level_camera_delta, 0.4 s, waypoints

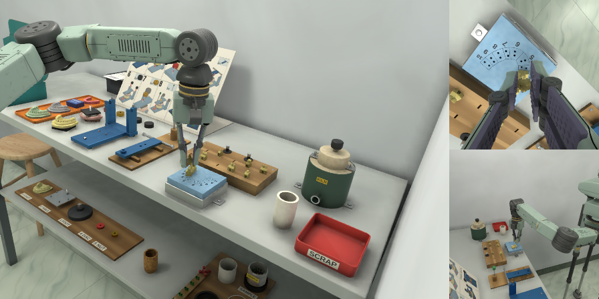R -42 365 703, 0 100 1, -99 0 -15, 14. Base. Camera 461, 5 43 90, 99 -10 0

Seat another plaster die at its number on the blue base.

R500523494499506500494 B500500500
